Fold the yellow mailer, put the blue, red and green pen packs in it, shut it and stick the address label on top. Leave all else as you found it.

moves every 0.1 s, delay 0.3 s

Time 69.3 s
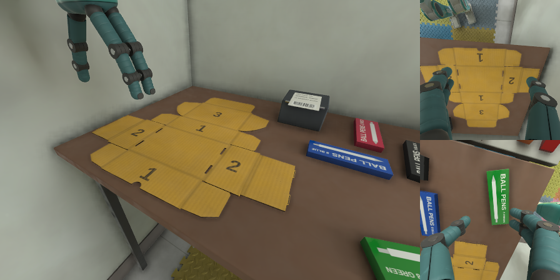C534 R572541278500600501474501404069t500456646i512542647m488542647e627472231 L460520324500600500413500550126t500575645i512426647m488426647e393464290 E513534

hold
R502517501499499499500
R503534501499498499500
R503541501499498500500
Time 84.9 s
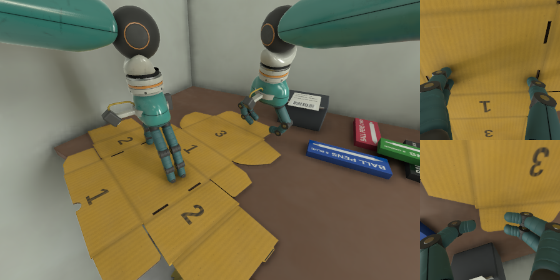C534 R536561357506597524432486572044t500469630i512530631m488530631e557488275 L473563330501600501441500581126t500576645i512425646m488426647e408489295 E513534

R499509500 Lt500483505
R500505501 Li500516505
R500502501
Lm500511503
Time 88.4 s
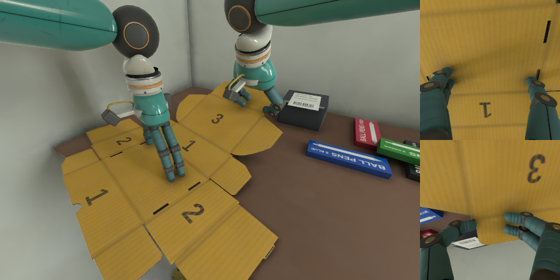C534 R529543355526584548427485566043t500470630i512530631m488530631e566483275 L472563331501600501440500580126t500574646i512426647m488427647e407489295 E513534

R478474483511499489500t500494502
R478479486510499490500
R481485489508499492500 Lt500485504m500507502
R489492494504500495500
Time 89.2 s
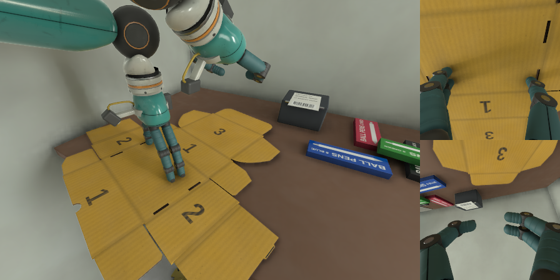C534 R514521342544555571421487560043t500469629i512530631m488530631e557475277 L472563331501600501440500580126t500574646i512426647m488426647e408489295 E513534

R513502487t500494507i500512512m500512512
R524502476500501502500t500483515i500519515m500519515
R525505480503505511500t500476514i500523512m500523512
R520509490505510521500t500472509i500525506m500526506 L496515496t500487504m500506502
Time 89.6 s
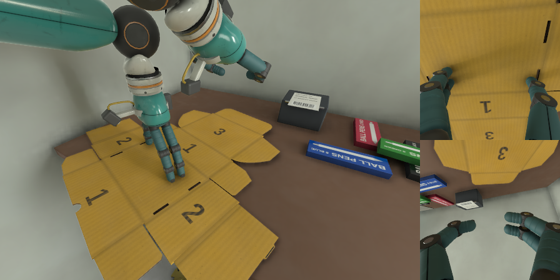C534 R515521341544555571421488559046t500468630i512531632m488531632e558475277 L472563330501600501440500580126t500574646i512426647m488427647e408489295 E513534

R517511496506513525500t500474503i500524502m500524502e530517490 L496503496
R516510497507513526500t500481500e529517488 L496490496
R516509495507512525500i500509499m500509499e530519485 L498489498t500490503i500512504m500503502
R517509494507512525500t500495500i500503500m500503500e530521482 Lt500502499i500498499m500497499
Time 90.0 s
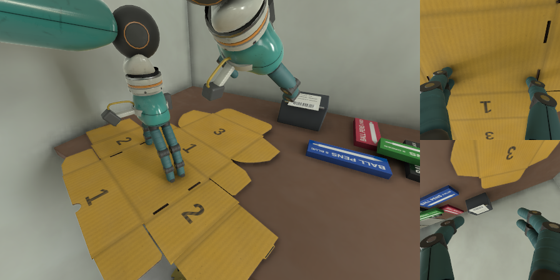C534 R525523333539560570431468566104t500440646i512560647m488561647e572479275 L472563330501600501440500580126t500574646i512427647m488427647e408488295 E513534

R517512494507512526500t500498500e529522480 Lt500510497i500488496m500495498
R517512494507512526500 Lt500511496i500486495m500495498
R516512494507512526500 L499502499499500500500
R516513494507513526500 Lt500504498
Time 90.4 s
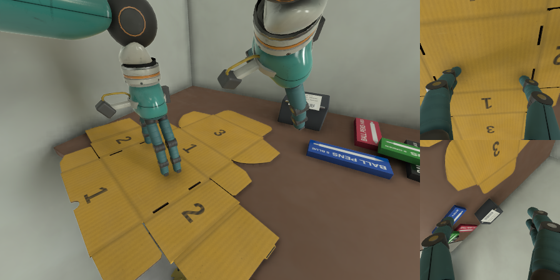C534 R532526331528565571463440570126t500425646i512574646m488574646e585487269 L472559329500600501441500581113t500565649i512439651m488430648e407486295 E513534

R517513494507513525500
R517512494507512525500e523522470 L500502500
R517512494507512526500e522521468 Lt500501500
R517512494507512526500e519522465
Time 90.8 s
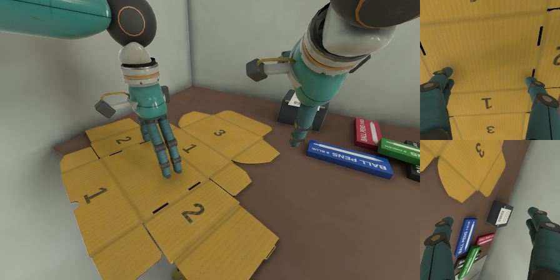C534 R539531328516565574503425566126t500425646i512574647m488574647e597497258 L471559329500600500441500581126t500574645i512427647m488426647e406486295 E513534

R516512494507512525500e515523464
R516512494507512525500e513523463
R516513494507512526500e510524462
R516511494507512524500e507522463
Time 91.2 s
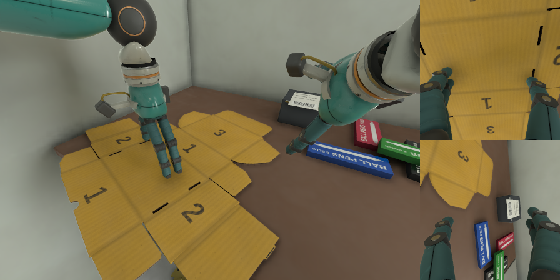C534 R547535326506561579543427553126t500425646i512574647m488574647e606507244 L471559329500600500441500581126t500575645i512427646m488426647e406486295 E513534

R510507496504507515500
hold
hold
hold
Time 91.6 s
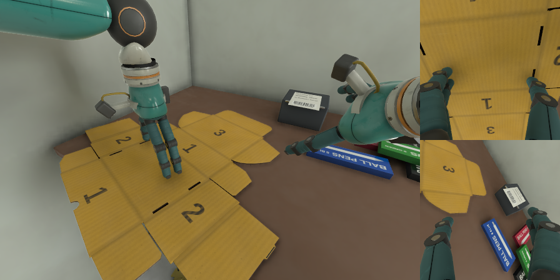C534 R553539324499554584574444536126t500425646i512574647m488574647e610516229 L471559329500600500441500581126t500575645i512427646m488426647e406486295 E513534

hold
hold
R500501499 L500502499
R500502498
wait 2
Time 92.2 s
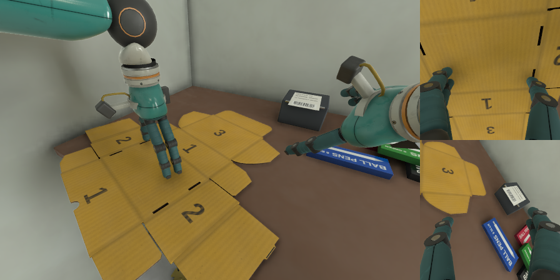C534 R554539324499553585575445536126t500425646i512574647m488574647e611517226 L471559329500600500441500581126t500575645i512427646m488426647e407486295 E513534

hold
R506504498503505510500 L488500499504500493500
R513508496506510520500 L476499498509499485500
R514510494507512523500 L470498497511499482500
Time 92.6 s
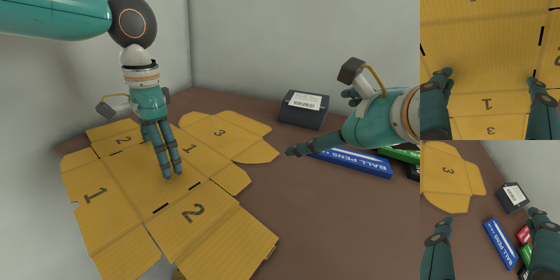C534 R554540323499553585575445536126t500425646i512574647m488574647e611517226 L471560329500600500441500581126t500575645i512427646m488426647e407487295 E513534

R514510495507511522500e493520467 L471497497511500482500
R512516501505509518500 L472498498511499482500
R510524507504506513500 L474500498510499483500
R506532514502503507500 L483504499506500489500
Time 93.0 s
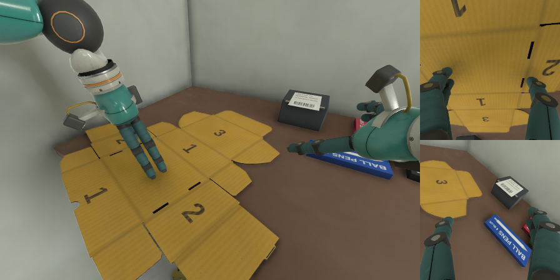C534 R559543321497546589591465521126t500425646i512574647m488574647e610524216 L462559329520597513441502581126t500575645i512427646m488426647e391485286 E513534

R503535518 L494509500
R502523513e490506506 L500512501
R501509505e498501503 L501513500
Re501499501 L500512499
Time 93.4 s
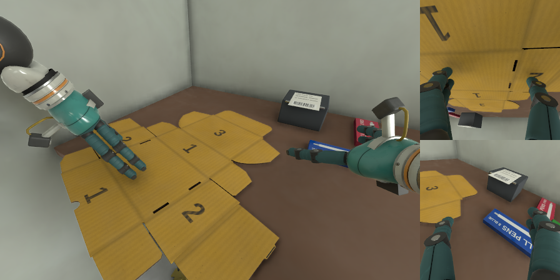C534 R563554326497541591597480513126t500425646i512574647m488574647e604531209 L454559328539589524441504581126t500575645i512427646m488426647e375481272 E513534

L499513499
L499514498
Lt500499501
Li500501501
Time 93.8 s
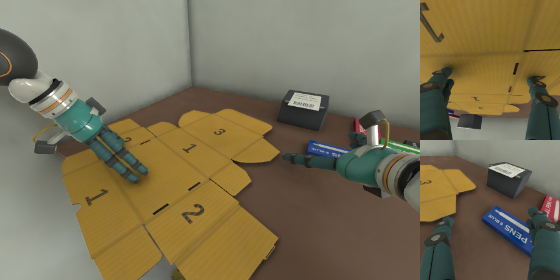C534 R563558328497541591597480513126t500425646i512574647m488574647e602533210 L454562329539589525441503581126t500576645i512426646m488426647e376484272 E513534

Lt500498501
hold
Li500501501
R500498502
R500497503 Lt500498501
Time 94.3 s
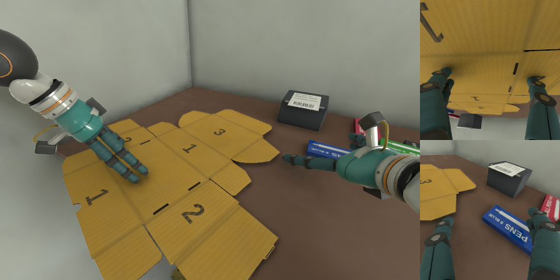C534 R563558328497541591597480513126t500425646i512574647m488574647e602533210 L454562329539589525441503581126t500576645i512425646m488426647e376484272 E513534

R500497504
R500498503 Li500502501
hold
Lt500497501
R500499501t500502500i500499500m500498500 L499513498
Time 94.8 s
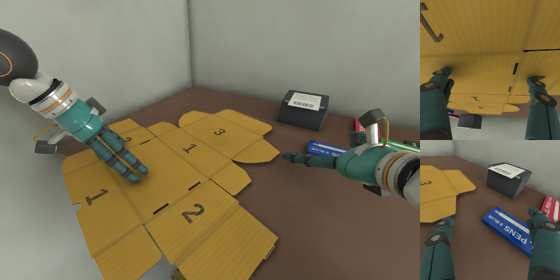C534 R563557328497541591597480513126t500425646i512574647m488574647e602532211 L454562329539589525441503581126t500576645i512425646m488426647e376484272 E513534

R499489496t500510500i500490500m500490500 L499505498
R497474490500499500500t500512500i500488500m500489500 L500493498i500503501
R496468489500497498500t500510499i500489499m500490499e517485501 L509488501495498505500
R496471492499495496500t500508499i500490499m500490499e520479507 L523489506492496512500t500499500i500501500
R496485499496490492500t500507500i500489500m500489500 L532496509489496516500t500501500i500499500
R495497506495486488500t500506500i500488500m500488500 L533499510488496517500t500502499i500498499
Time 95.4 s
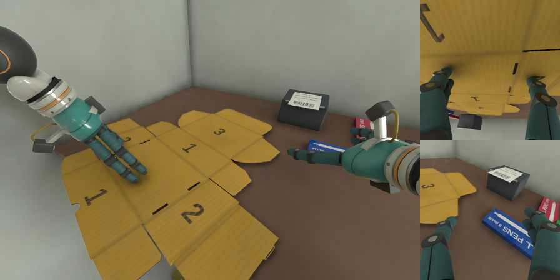C535 R562552326496541591597480513115t500433646i512565647m488565647e604531209 L454561328538589524441504581126t500575646i512426647m488426647e375483272 E513534

R493502510494484486500t500506500i500488500m500488500 L532500509487495518500
R493503510494483485500t500507500i500488495m500488496 L532499509488495518500
R494503511494482485500t500508500i500488490m500488491 L523504506492497512500
R494503511494482485500t500508500i500487485m500487485 L510513501497499505500
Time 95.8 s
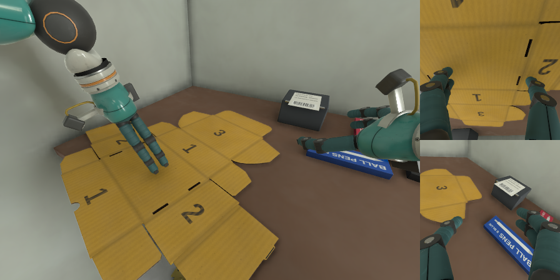C534 R560544325489546588591470527093t500442646i512552647m488553647e613521215 L465558331518598512436502577126t500574646i512427647m488426647e392486286 E513534

R492502511494483485500t500509497i500490488m500489487 L500518499
R492502510494483485500t500509493i500496493m500497493 L499519499500500500500
R493502510494483485500t500509490i500498498m500498498 L499514500
R494503511493483485500t500512486m500499499e495467530
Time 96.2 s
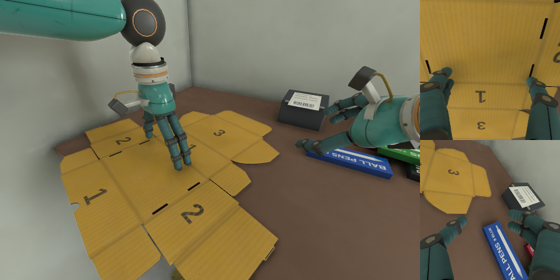C534 R556545330479556580572454552068t500451646i512536637m488536638e618506227 L474560333500600500432500573126t500575645i512426646m488426647e411488296 E513534

R493503513493483485500t500509496i500498500m500497499e492469530 Li500501501
R492501513494483485500t500497504i500499500m500499500e489472529
R492501512494483485500t500498502 Lt500499501i500502501m500501501
R492501512494483485500t500502494 Lm500502501
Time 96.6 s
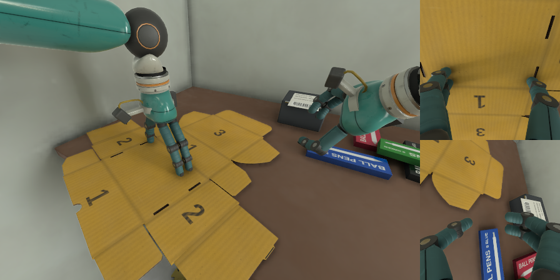C534 R553546334474568568545446571050t500464636i512531631m488531631e617493240 L474563334500600500432500573126t500576645i512425646m488425646e411490296 E513534

R492501513494483485500t500504494
R492501513494483485500t500502497i500498499m500497499 Li500502501
R492501513494483485500t500501498i500501500m500500499
R492501513494483485500t500501499i500499499m500498499
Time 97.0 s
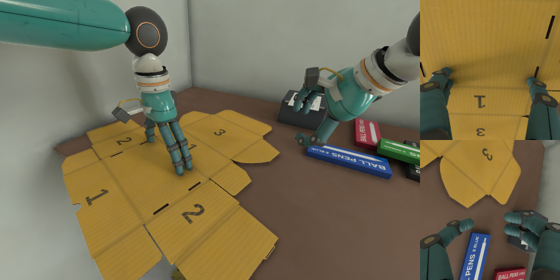C534 R550547339475580555513446583047t500466635i512530631m488530631e611482252 L474563334500600500432500573126t500576645i512425646m488425646e411490296 E513534

R491501513495483485500t500499499i500501500m500501500 Lt500498501
R491501513495483484500t500500499 Lm500502501
R492501513494483484500
R492501513494483485500t500501500 Li500503501
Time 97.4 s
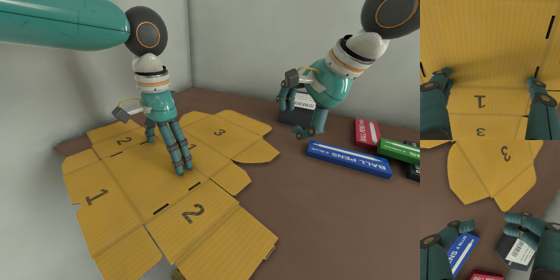C534 R546547344482589542480455587044t500468630i512529630m488529630e601477262 L474563334500600500432500573126t500576645i512425646m488425646e411490296 E513534

R491501513495483485500
R491502512495483485500 Lm500503501
R490510513496487488500
R489522515498493493500 Li500503502
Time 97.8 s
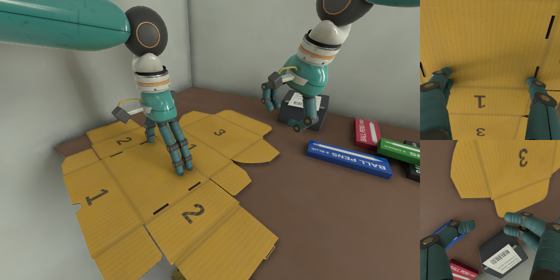C534 R543548348493595531449470581044t500468629i512530630m488529630e587475271 L474563334500600500432500573126t500576645i512425646m488425646e411490296 E513534

R487530516499497497500
R487532516
R490524512 Lt500497501
R496511506 Li500504501
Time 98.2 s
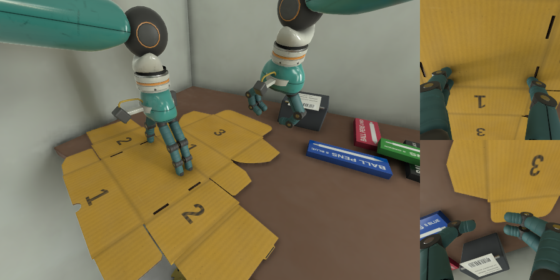C534 R539553353504597525431485571044t500469630i512530630m488529630e570478276 L474563334500600500432500573126t500576645i512425646m488425646e411490296 E513534

hold
hold
Lt500497502m500503502
hold
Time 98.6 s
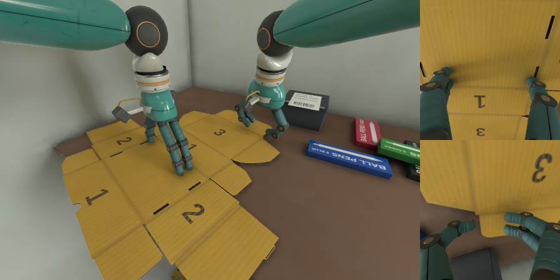C534 R534562357505597524430486570044t500469630i512530630m488529630e555485276 L474563334500600500432500573126t500576645i512425647m488426646e412490296 E513534

hold
R500503501
R500504501 Lt500497501
hold
Li500504502
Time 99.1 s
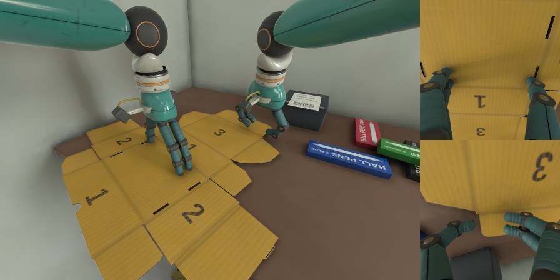C534 R535562357505597525430486570044t500469630i512530630m488529630e555485276 L474563334500600500432500573126t500575646i512426646m488426647e411490296 E513534

Lm500504501
Lt500496501
R500502500
R499503500
R499505500 Li500505502
R499506500 Lt500496502
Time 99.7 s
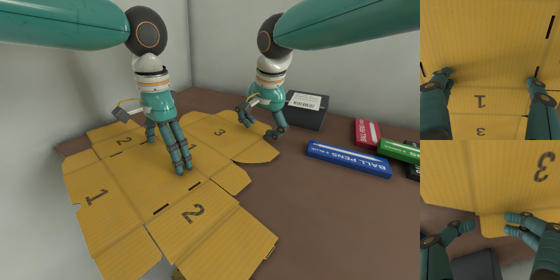C534 R535563357505597524430486570044t500469630i512530630m488529630e555486275 L474563334500600500432500573126t500576645i512426647m488426647e411490296 E513534

R500505501
hold
hold
R499503501 Lt500495502
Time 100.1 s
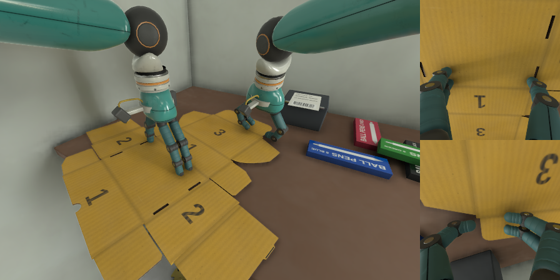C534 R534565357505597524430486570044t500469630i512530630m488529630e555486275 L474563334500600500432500573126t500576645i512425647m488426646e411490296 E513534

R499504501
hold
hold
Li500506502
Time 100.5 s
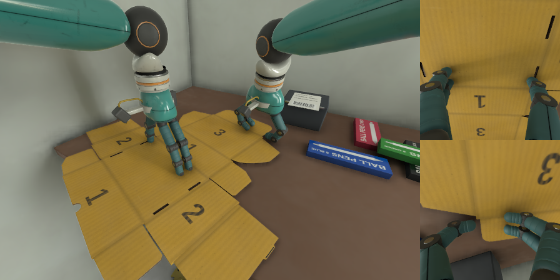C534 R534565357505597524431486570044t500469630i512530630m488529630e554487275 L474563334500600500432500573126t500576645i512426647m488426646e411490296 E513534

Lm500505502
hold
R501502501
R500504501 Li500506502
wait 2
R502499504 Lt500494503
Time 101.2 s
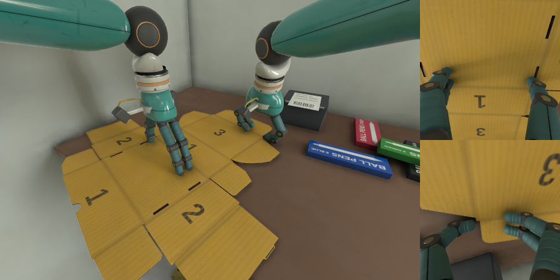C534 R534566357505597525431486570044t500469630i512530630m488529630e553487275 L474563334500600500432500573126t500576645i512426646m488426646e411490296 E513534

R504496506
R503496505
hold
hold
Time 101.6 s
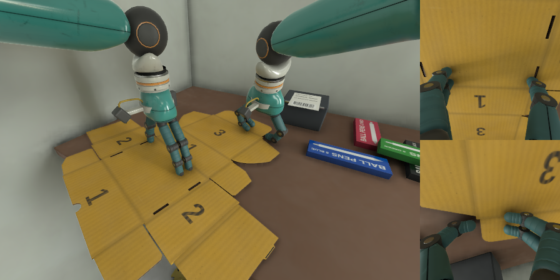C534 R535565357505597524431486571044t500469630i512530630m488529630e552488275 L474563334500600500432500573126t500576645i512426646m488426646e411490296 E513534

hold
R501499502501500500500 L499510500t500494502
Re518496505 Le499503502
R500500501e524497509 L499509500e496505505
R500502500e526500511 Le494510506
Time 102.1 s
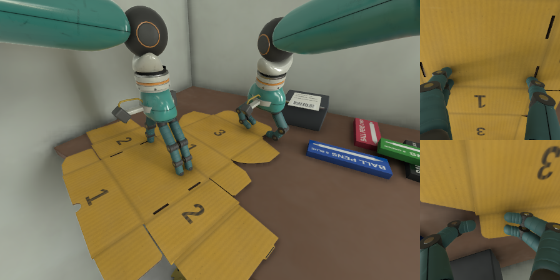C534 R535565358505597524430486570044t500469630i512530630m488529630e552487275 L474563334500600500432500573126t500575646i512426646m488426646e411490296 E513534

Re526501511 Lt500494502e494512507
R501499502e523502510 L499510500e494513507
R500500501e519504509 Le495514506
R500500501e515504508 L499511500e496513505
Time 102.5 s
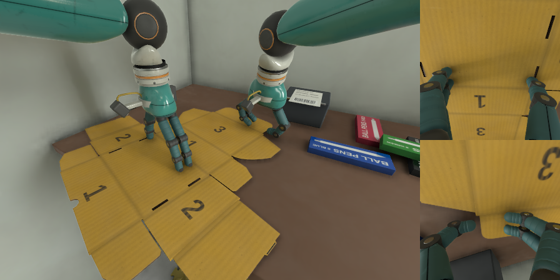C534 R535561358505597525430485570044t500469630i512530630m488529630e560483278 L474559334500600500432500573126t500575645i512426646m488426646e410487298 E513534

R500501501499500500500e510504506 Le497511504
R500502502e505503504 L499512500
R500502502 Li500506503
hold
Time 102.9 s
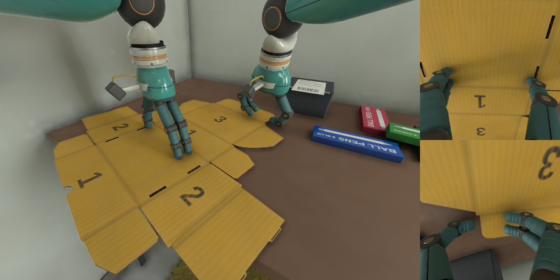C534 R536553359505597526430485570044t500469630i512530630m488529630e569477282 L474552335500600500432500573126t500575645i512426646m488426646e408484302 E513534

hold
Lm500506502
L499512499
Li500507502
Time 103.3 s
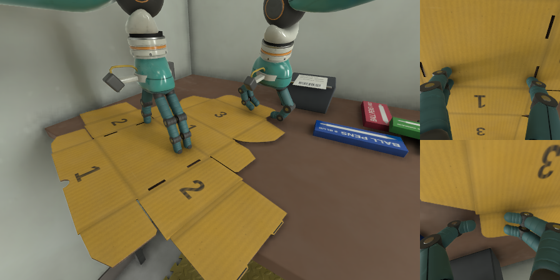C534 R536550359505597525430485570044t500469630i512530630m488529630e571475284 L474549335500600500432500573126t500575645i512426647m488426646e407483303 E513534

R500504500
R500506500
R500508501 Lt500493503
R500508501 Lm500505503
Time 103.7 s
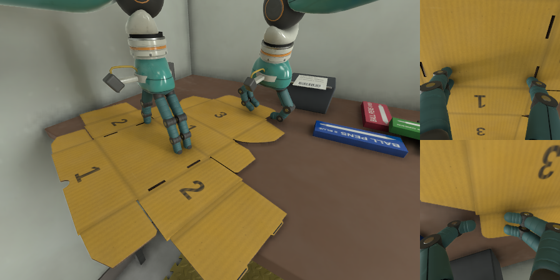C534 R536551359505597525430485570044t500469630i512530630m488529630e571475284 L475549335500600500432500573126t500575645i512426647m488426646e407483303 E513534

R500507501
hold
Lm500505502
hold
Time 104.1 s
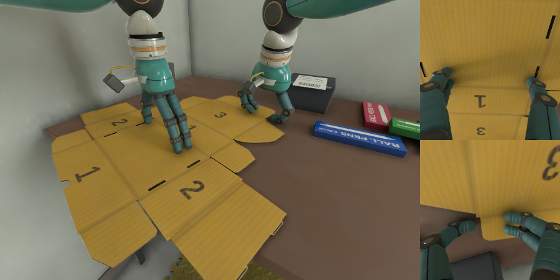C534 R536553359505597525430486570043t500469629i512530630m488529630e570476284 L475550335501600500432500573126t500575645i512426647m488426647e407483303 E513534

R499505502i500500501
R497505503t500499502 L499514500m500505501
R495504505 L499516500
R494503507
R494503508t500500502
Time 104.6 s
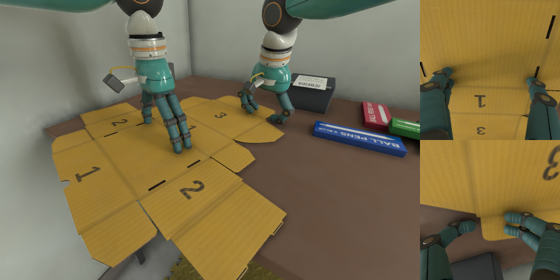C534 R536553359506597524430486570044t500469628i512530630m488529630e570476284 L475550335501600500432500573126t500576645i512426647m488426647e407483303 E513534

R494502508 Lt500492503i500506503
R495502507 Lm500505502
R496503505t500502501
R497503504t500504501
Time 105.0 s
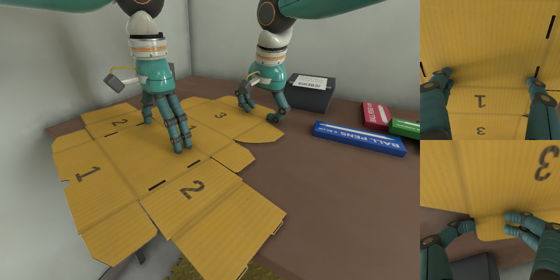C534 R534553361505597524430486571045t500468630i512530631m488529630e566477284 L475550335500600500432500573126t500575645i512426646m488426646e407483303 E513534

Rt500505500 Li500506502
Rt500506500
R497502503
R497496503503499499500t500507499
R496487503505499497500t500507498
R495478502507499495500t500508498
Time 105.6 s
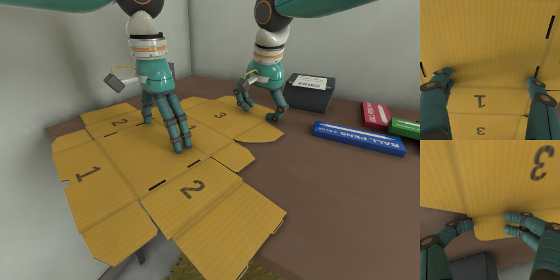C534 R533552362506597524431486571047t500465631i512530631m488529630e564477285 L474550335500600500432500573126t500575645i512426647m488426646e407483303 E513534

R495473499508499494500t500508497 L498516499
R494472497509499493500t500508497
R493473497509500493500t500508497
R494482499505500495500t500507497
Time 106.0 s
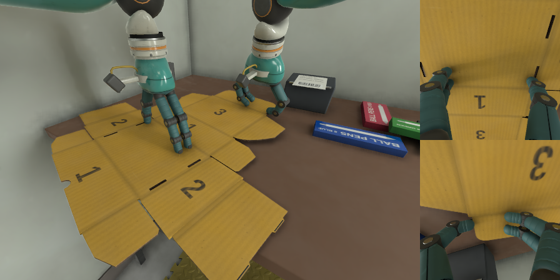C534 R533547362510595530429485569046t500466631i512530631m488529630e567473285 L475549335500600500431500573126t500575645i512426647m488426646e407483303 E513534

Rt500507497
Rt500506496
hold
R495498503501499500500 Li500507503
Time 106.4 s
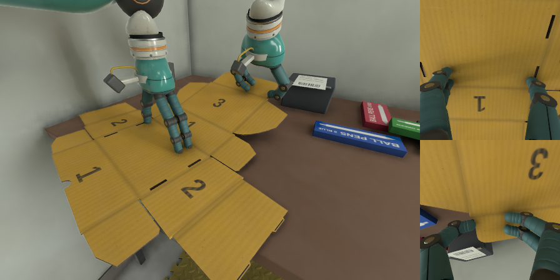C534 R532536360519589541428485567044t500469631i512530631m488529630e571466285 L475550335501600501431500573126t500575645i512426647m488426646e407483303 E513534

R491488501505499497500 Lm500505503
R488477498508499495500 Lt500492503
R487471493510499493500 Li500507502
R486469489511499491500t500506498
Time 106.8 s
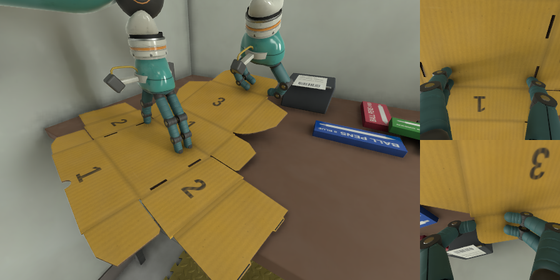C534 R531535360520589542427485567043t500469629i512530631m488529630e570465285 L474550335500600501431500573126t500575645i512426647m488426646e407483303 E513534

R485469486511499490500 Lm500505502
R483469484512499489500
R482471481512499489500t500499500 Lm500505501
R480473480512499489500t500496502
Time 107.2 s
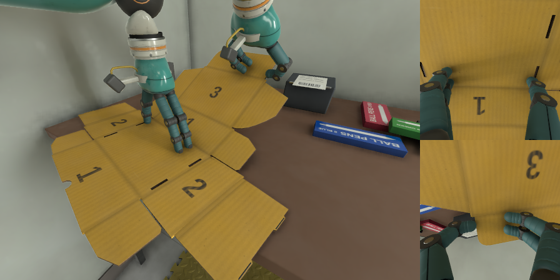C534 R527523355529578555424484563042t500471629i512530631m488529630e570458285 L475550335501600501431500572126t500575645i512426646m488426647e407483303 E513534

R478476481511499489500t500495502
R478480484510499490500 Li500507503m500506502
R486489491506500494500 Lm500506502
R495497499
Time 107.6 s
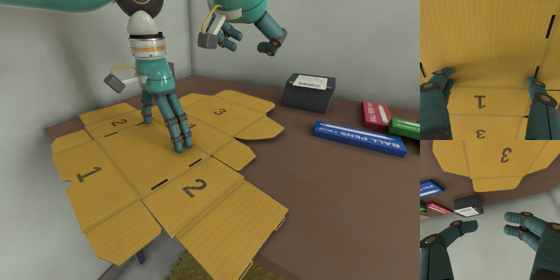C534 R519509347539562568421485559041t500472629i512530631m488529630e564450285 L475550335501600501431500572126t500575645i512426646m488426646e407483303 E513534

hold
R501501502
hold
R501502502499500501500t500497501i500503501m500504502
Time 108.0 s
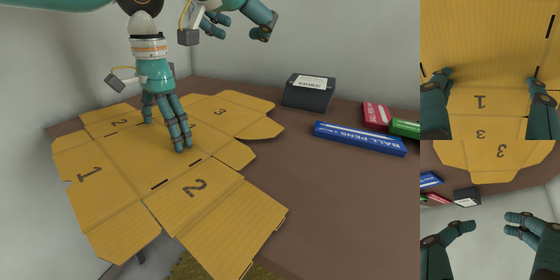C534 R514505343543553573420487558043t500469629i512530631m488529630e556448285 L475550335501600501431500572126t500575645i512426646m488426646e407483303 E513534

R507504505497498509500t500494507i500512512m500512513
R515506508496497517500t500482516i500519515m500519516
R519507510495496520500t500479514m500516511
R519508510495496521500i500511505m500512505e548504491
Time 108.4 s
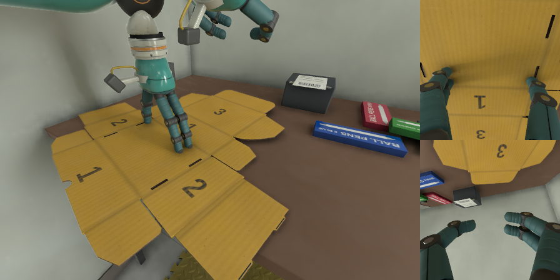C534 R514505343542555572420485558046t500468630i512531632m488531632e557448285 L475550335501600501431500572126t500575645i512426646m488426646e408483303 E513534

R518508510495496521500
R518508509494496521500i500503501 Li500508503
R518508509494496521500
R518508510495496521500
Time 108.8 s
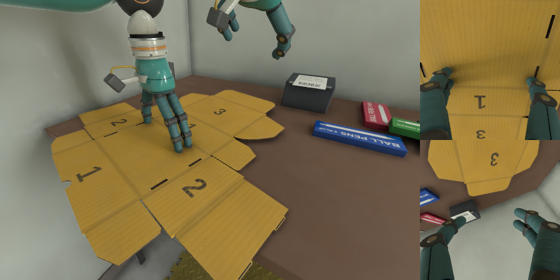C534 R522507347519569570424465555087t500447646i512551646m488551646e576449283 L475549335501600501431500572126t500575645i512426646m488426646e407483303 E513534

R518509510495496521500
R518509510495496520500 Lm500506503
R518509510495496520500
R518509510495496521500
